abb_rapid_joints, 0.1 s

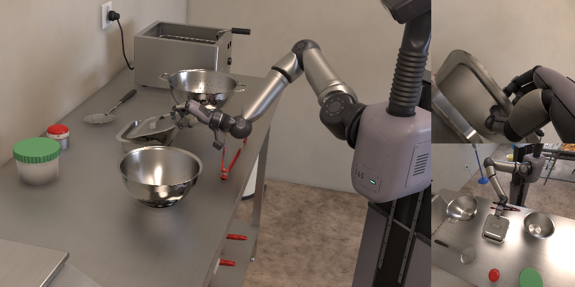R joints 42 119 99 127 -36 69 -45, 376 -535 103, 62 -63 -46, 39 -26 88, 3, tips 16 24 92, 16 41 92, 6 39 54, -8 36 47. Torso joints 732. Camera 1123 830 765, -50 -75 -43, -85 53 6
MoveAbsJ [42.0,119.5,98.8,126.8,-35.9,69.4,-45.0], vmax, fine, tool0;
g_MoveTo 3.1;
Set_thumb [15.7,24.3,91.6];
Set_index [16.4,41.2,92.0];
Set_middle [5.7,38.9,54.1];
Set_ring [-8.3,36.0,46.7];
Set_torso [731.6];

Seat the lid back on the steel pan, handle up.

MoveAbsJ [41.6,119.8,99.7,127.6,-33.3,68.6,-45.1], vmax, fine, tool0;
g_MoveTo 8.2;
Set_thumb [15.7,20.3,91.6];
Set_index [15.4,45.2,93.0];
Set_middle [5.7,38.8,52.8];
Set_ring [-8.3,36.0,46.6];
